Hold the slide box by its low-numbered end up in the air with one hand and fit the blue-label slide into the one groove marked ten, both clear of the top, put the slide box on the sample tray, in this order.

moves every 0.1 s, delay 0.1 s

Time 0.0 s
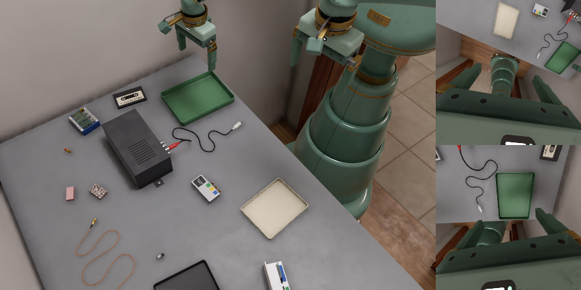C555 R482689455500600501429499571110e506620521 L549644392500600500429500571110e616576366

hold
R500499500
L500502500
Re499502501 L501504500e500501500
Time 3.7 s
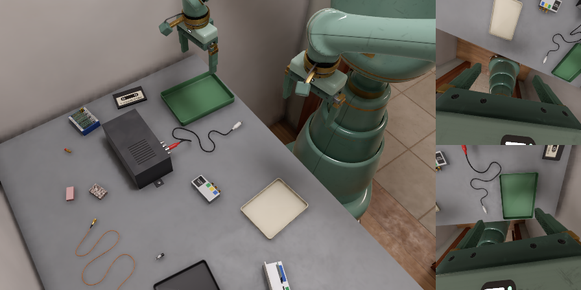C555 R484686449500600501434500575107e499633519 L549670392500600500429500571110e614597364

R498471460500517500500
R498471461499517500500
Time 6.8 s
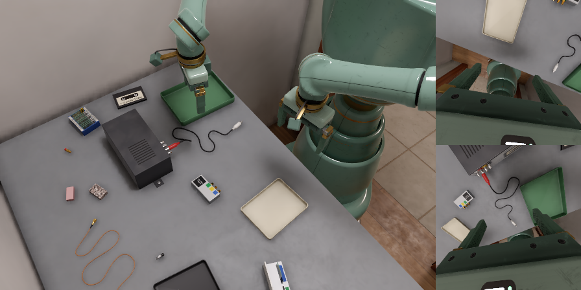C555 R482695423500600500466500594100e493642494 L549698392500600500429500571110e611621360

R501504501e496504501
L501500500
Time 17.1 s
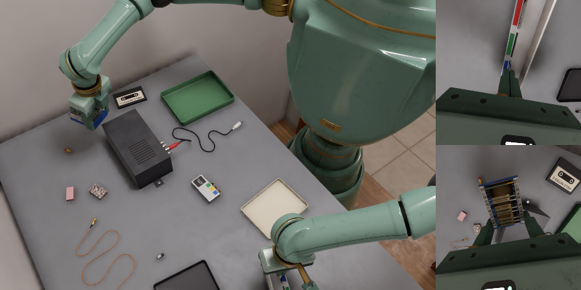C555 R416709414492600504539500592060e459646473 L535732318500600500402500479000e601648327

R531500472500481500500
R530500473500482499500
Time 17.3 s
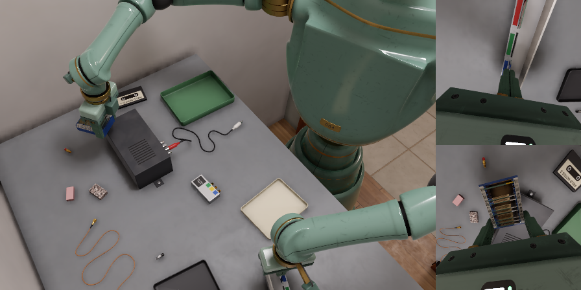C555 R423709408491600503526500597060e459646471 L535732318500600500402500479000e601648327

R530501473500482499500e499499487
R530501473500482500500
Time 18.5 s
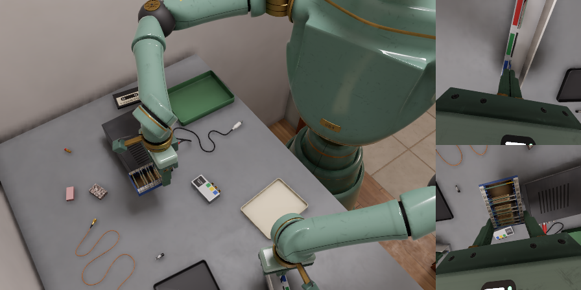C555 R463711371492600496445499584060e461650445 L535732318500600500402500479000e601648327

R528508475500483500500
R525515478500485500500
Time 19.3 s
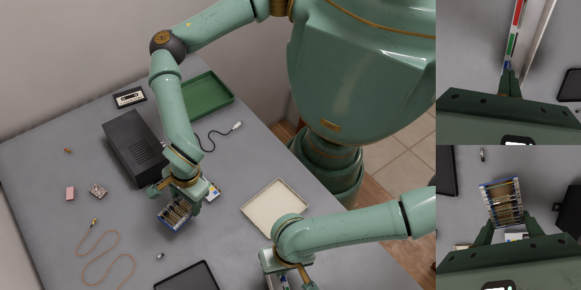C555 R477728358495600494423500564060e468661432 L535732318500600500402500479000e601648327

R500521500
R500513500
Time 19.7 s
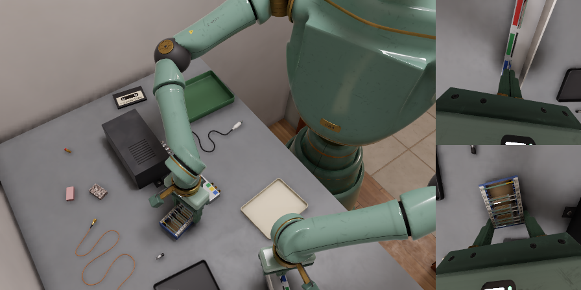C555 R477738358494600494423500564060e470666431 L535732318500600500402500479000e601648327

hold
hold
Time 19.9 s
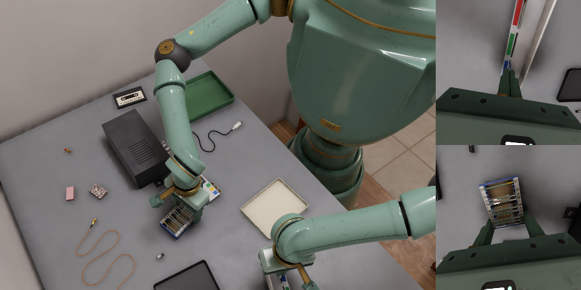C555 R477738358494600493423500564060e470667432 L535732318500600500402500479000e601648327

R500500500
R500501500500500500513
hold
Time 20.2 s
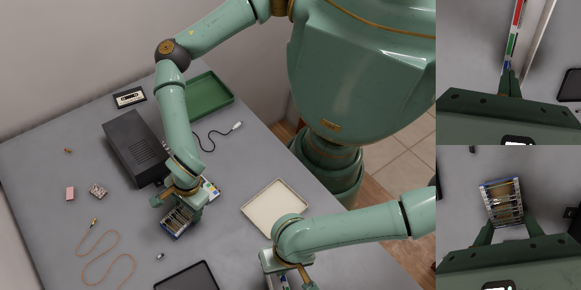C555 R477738358494600493423500564060e470667432 L535732318500600500402500479000e601648327

hold
hold
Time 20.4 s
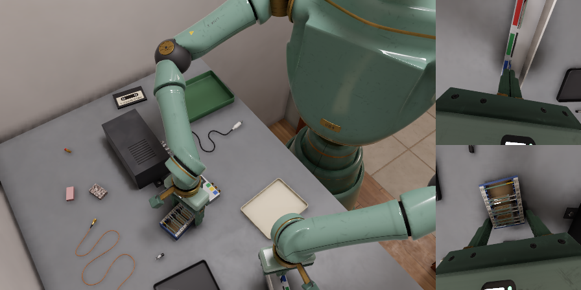C555 R477738358494600494423500564073e470667431 L535732318500600500402500479000e601648327

hold
R500499500499500501500
R500499500497500503500
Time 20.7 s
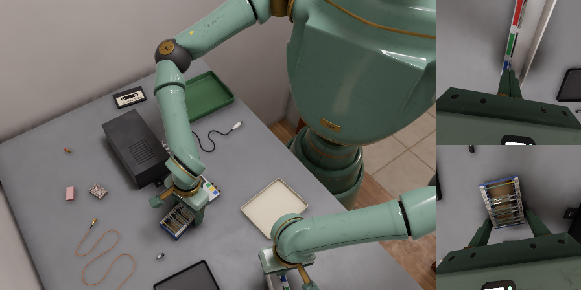C555 R477738358494600493423500564073e470667431 L535732318500600500402500479000e601648327

R501499501494500505500
R500498500492500507500
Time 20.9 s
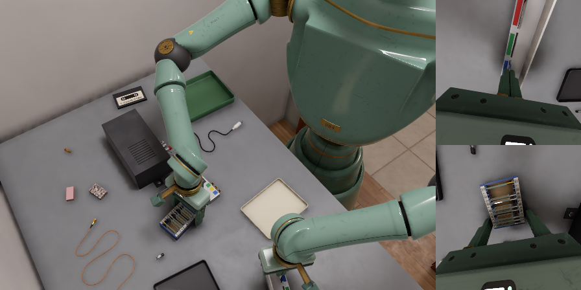C555 R477738358491599490423499564073e470667432 L535732318500600500402500479000e601648327

R500498500490500508500
R500498500488500509500
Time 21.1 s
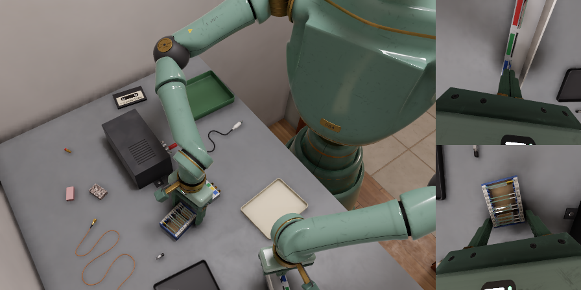C555 R477738358485598484423499564073e469667435 L535732318500600500402500479000e601648327

R500499500487500510500
R500498499488501511500
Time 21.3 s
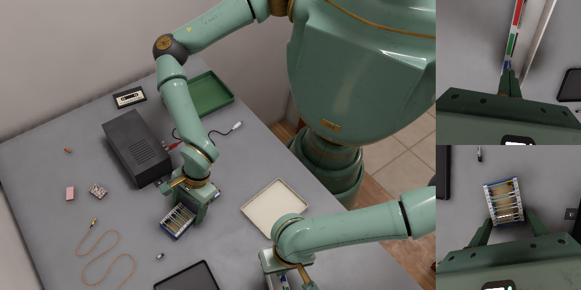C555 R477738358479594474423500564073e468668438 L535732318500600500402500479000e601648327

R501498500489501509500
R501499500491500507500
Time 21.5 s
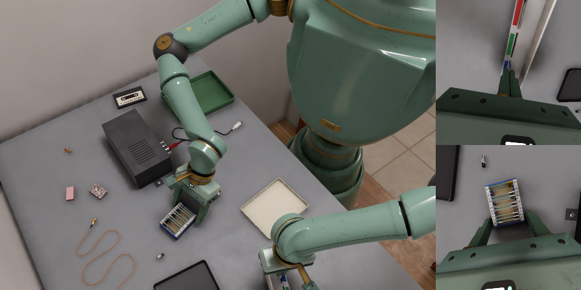C555 R477737358471590466424500565073e467670441 L535732318500600500402500479000e601648327

R501500500493500505500e500502505
R500499500495500504500
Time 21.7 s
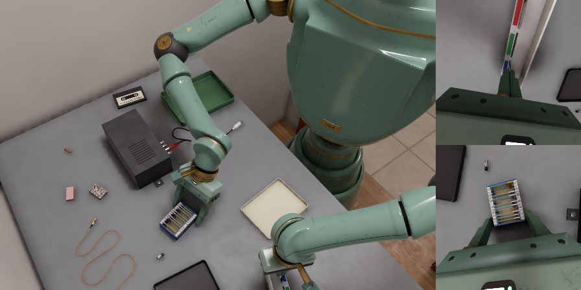C555 R477737358467586461424500565073e467671443 L535732318500600500402500479000e601648327

hold
hold
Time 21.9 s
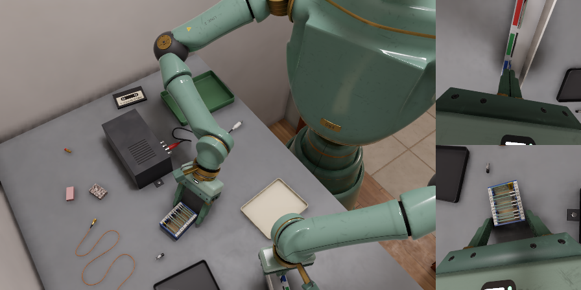C555 R477737358465584458424500564073e467671444 L535732318500600500402500479000e601648327

hold
R500500500500500500473
hold
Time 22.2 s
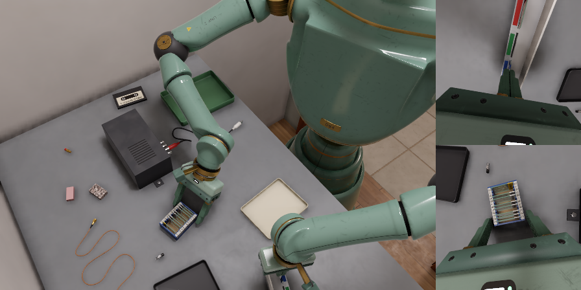C555 R477737358465584458424500564073e467671444 L535732318500600500402500479000e601648327

hold
hold
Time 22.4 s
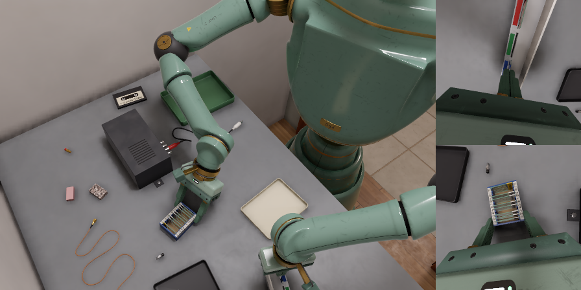C555 R477737358465584458424500564060e467671444 L535732318500600500402500479000e601648327

hold
hold
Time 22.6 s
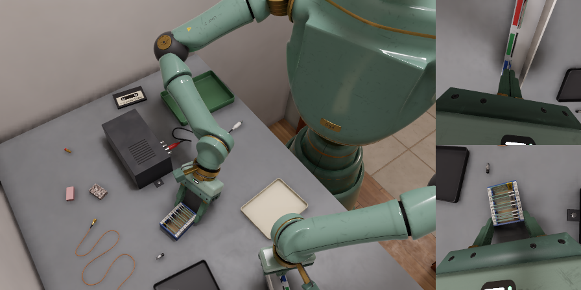C555 R477737358465584458424500564060e467671444 L535732318500600500402500479000e601648327

R502493501 L500496500
R505485502 L500491500
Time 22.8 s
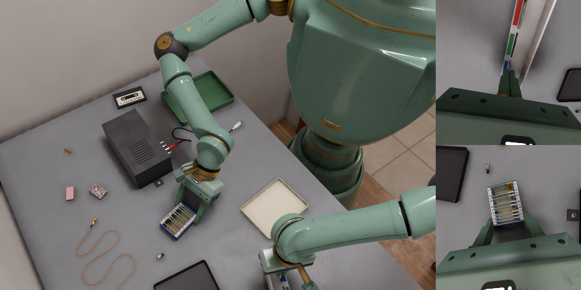C555 R477737358465584458424500564060e467671444 L535732318500600500402500479000e601648327

R509473502 L500483501
R513463502500499500500 L501476501
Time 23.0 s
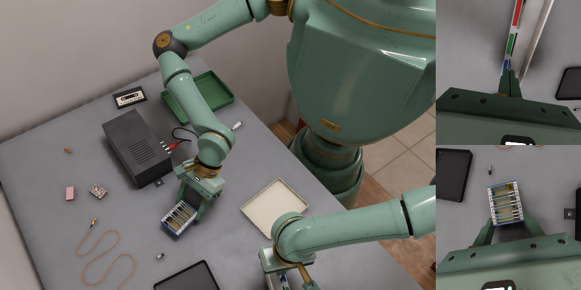C555 R478733358465584458424500564060e467670444 L535729318500600500402500479000e601647326

R519462503500493500500 L501469501
R523468504500487501500 L501465503500502500500
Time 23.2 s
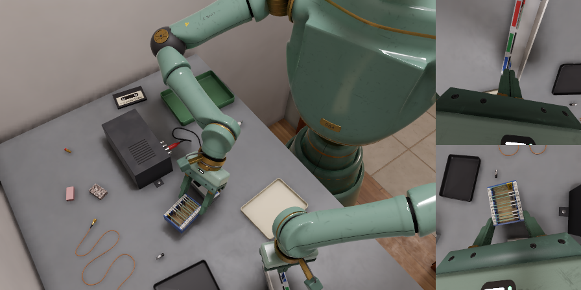C555 R482724359466584457422501563060e466668444 L535724318500600500402500479000e602644326

R524480504500484500500 L502468508499506500500
R523490503500482500500 L504475513498511500500
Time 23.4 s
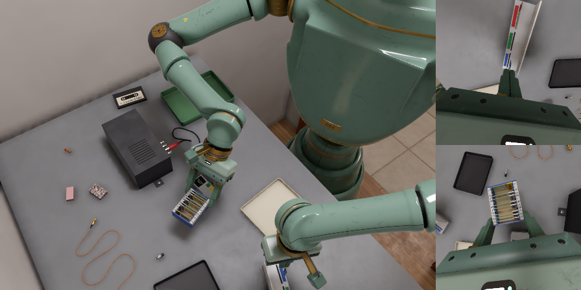C555 R487718360471584454416500554060e464665445 L535716319499600500402499482000e604639325

R522495503500482500500 L505483516498513500500
R523496503500481500500e498495504 L505487517499514500500
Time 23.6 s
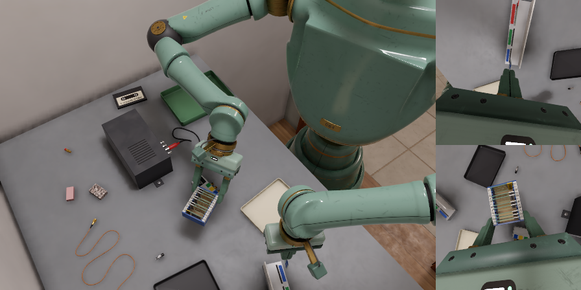C555 R492717360477584450409500541060e464664447 L536711322499600498400499491000e605634324

R523496503500481500500e497494504 L505489517499514500500
R522496504500481500500 L504490516499514500500
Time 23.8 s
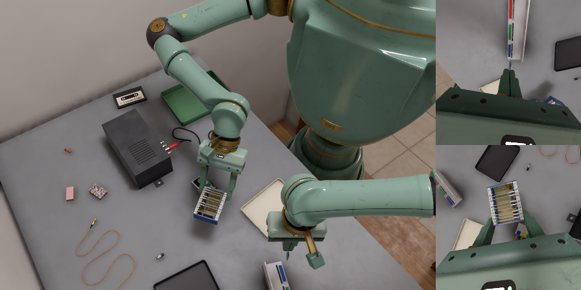C555 R497716361485584448404500528060e463663448 L537708326499600497400499502000e607631324

R523497504500481500500 L504490516498514501500
R523496504500482499500 L505490517498514501500
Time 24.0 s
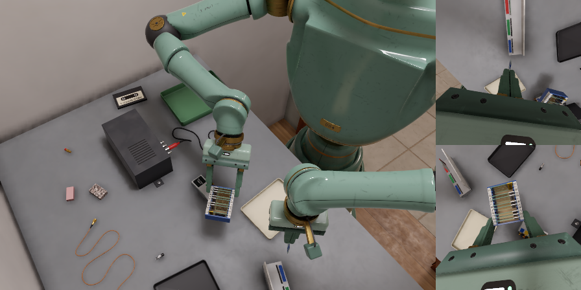C555 R502716362492584446401500513060e463662449 L538706330498600496401498512000e607629324

R522496504500482499500 L505490517499514500500
R522496505500482500500 L504489517499514500500
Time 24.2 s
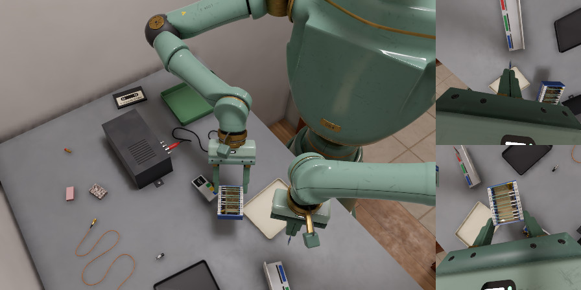C555 R507715363501584446400500500060e463662449 L539704333497600494403498523000e609627324

R522496505500481500500 L504489517499514500500
R523496505500481500500 L505490517498514501500
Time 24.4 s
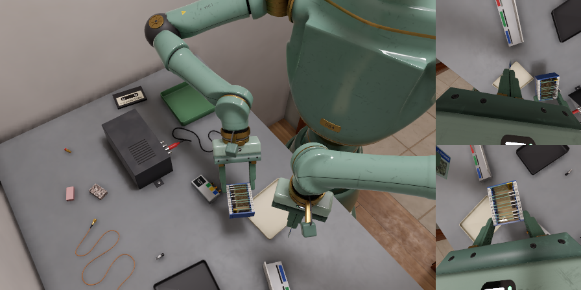C555 R512714364508584447401500485060e462661449 L540702337496600494406498534000e609625324

R522496505500482500500 L505490517498514501500
R522496505500482499500 L504489517499514500500
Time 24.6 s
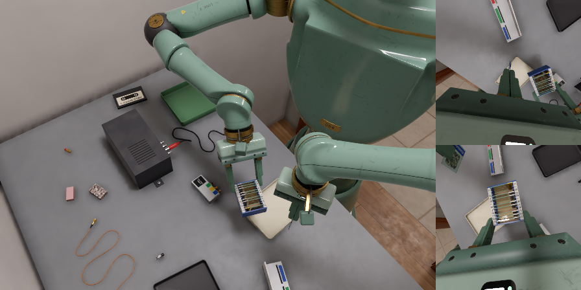C555 R517713365515584448404500471060e462660449 L541700341494600492410498544000e610623324

R523496505500481499500 L504489517499514500500
R522496505500481500500 L505490517498514500500
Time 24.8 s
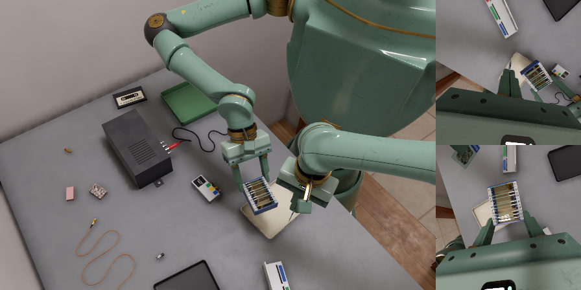C555 R521713366523584451409501458060e462660448 L542697344493599492415498553000e610620325

R520496505499483500500 L505490516498513501500
R517497505499486499500 L504490517499513501500
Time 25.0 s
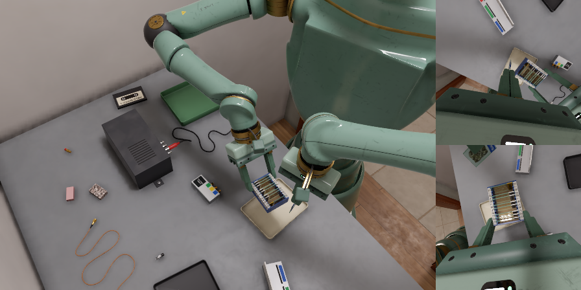C555 R526712367530584455416500445060e462659446 L543695348492599491422499562000e610618325

R512498504500490500500 L502493518499513500500
R508498502500493500500 L500498518499511500500
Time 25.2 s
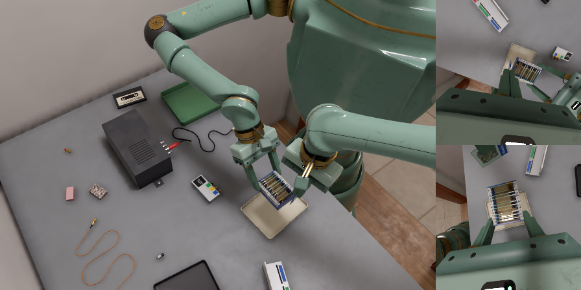C555 R530712368535584457422500437060e463659445 L543693352490599491428499570000e611616326

R505499501 L496505516499507500500
R502499501500499500500 L492510514
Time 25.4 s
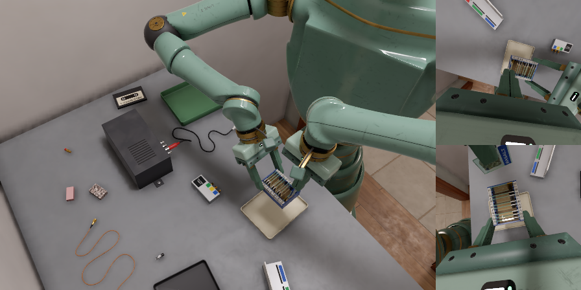C555 R531711368536584459425500434060e463659444 L543693355489599491434500575000e609615327

R500499501 L492511510
L495508506
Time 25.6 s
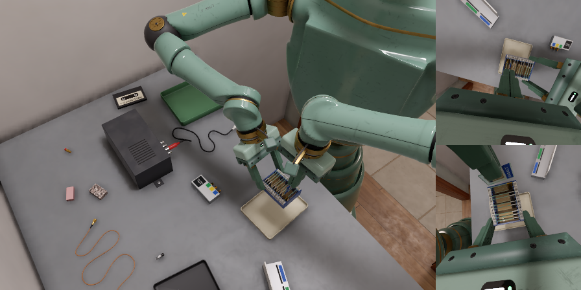C555 R531711368536584459425500434060e463659444 L541696358490599491435500576000e606617328

hold
L500500501
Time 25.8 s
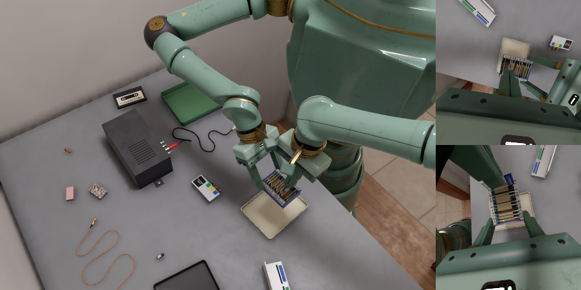C555 R531711368536584459425500434060e463659444 L540698359490599491435500576000e604618328

hold
hold
L501502501
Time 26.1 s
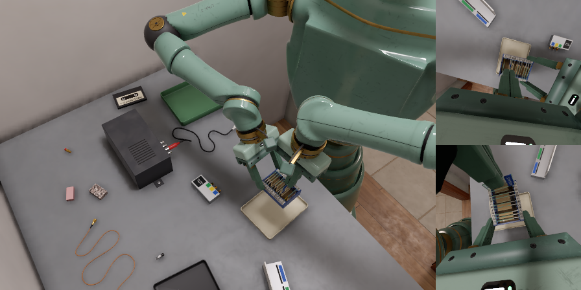C555 R531711368536584459425500434060e463659444 L540697359490599491434500576000e604618328

L502504502501500499500
L501505502
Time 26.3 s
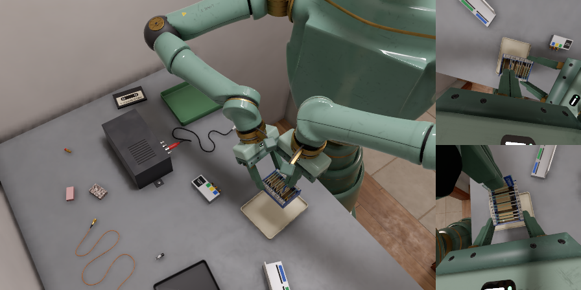C555 R531711368536584459425500434060e463659444 L540698359490599491434500576000e604618328

L500504501
L500503500
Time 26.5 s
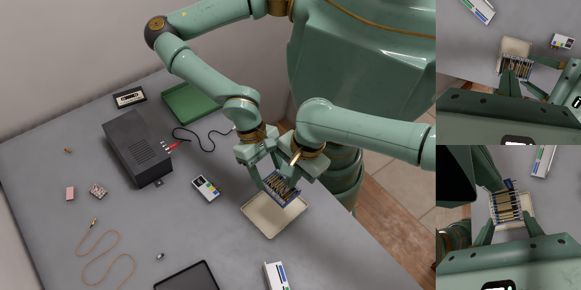C555 R531711368536584459425500434060e463659444 L540699360490599492434500576000e603619328

L501502500
hold
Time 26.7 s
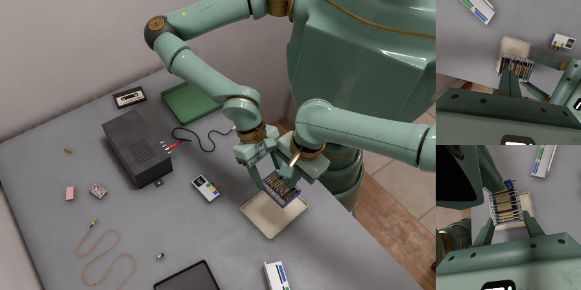C555 R531711368536584459425500434060e463659444 L540700360490599492434500576000e603619328

hold
L500500501
hold
L500500500
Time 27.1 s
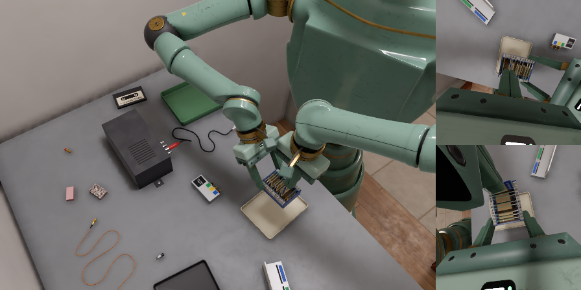C555 R531711368536584459425500434060e463659444 L540700360490599492434500576000e603620328

hold
L501500500
L501501500499499500500
L500503500
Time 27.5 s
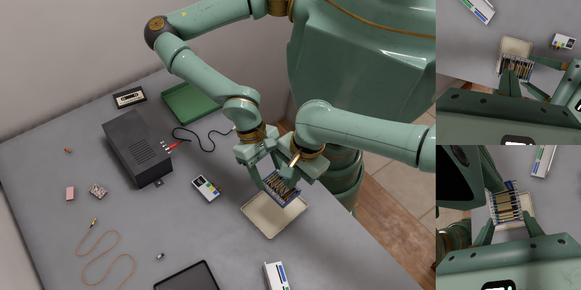C555 R531711368536584459425500434060e463659444 L540700360490599492434500576000e603620328

L500503500
L501503501
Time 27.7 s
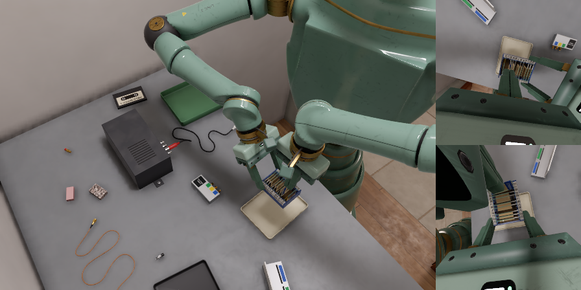C555 R531711368536584459425500434060e463659444 L540701359491599491434501575000e603620328

hold
L501501501501500499500
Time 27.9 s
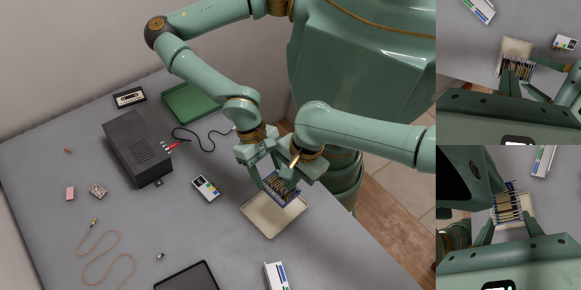C555 R531711368536584459425500434060e463659444 L540702359491599491434501575000e602620328

hold
L500501500502500498500
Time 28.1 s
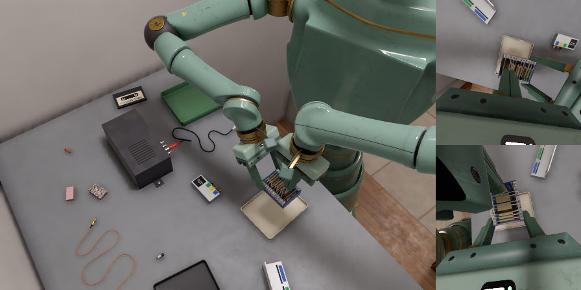C555 R531711368536584459425500434060e463659444 L541702360491599491434501575000e602621328

L500501500503500497500
L499502500503500496500
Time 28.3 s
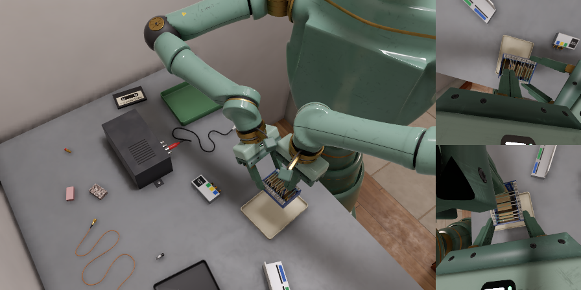C555 R531711368536584459425500434060e463659444 L540702359492599493434500575000e602621328

L499504500503500496500
L500504500503500497500
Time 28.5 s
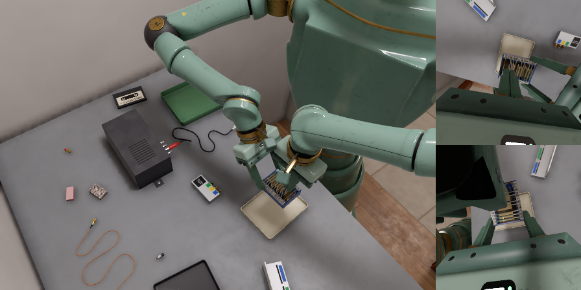C555 R531711368536584459425500434060e463659444 L540703359495600495434501575000e601622328

L500504499503500497500
L500504499503500497500
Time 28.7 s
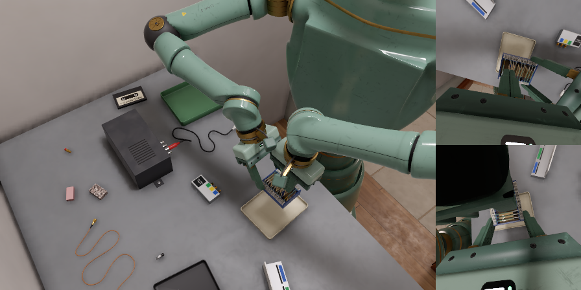C555 R531711368536584459425500434060e463659444 L540704359498600498434501575000e601623328

L500503500
hold
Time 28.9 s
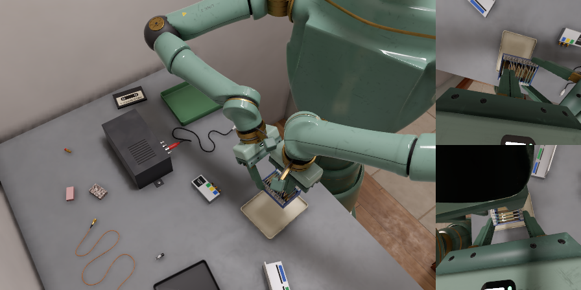C555 R531711368536584459425500434060e463659444 L540705359500600500434500575000e600624328

hold
hold
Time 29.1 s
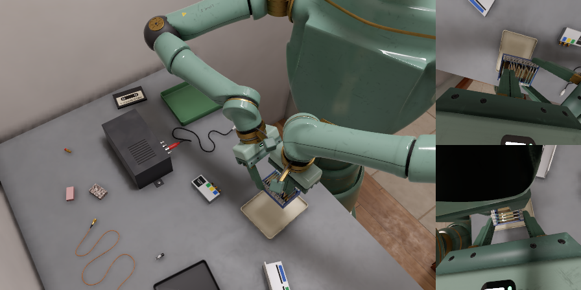C555 R531711368536584459425500434060e463659444 L540705359501600500434500575000e600624328

L500500500
L500500500500500500510
L500500500500500500509
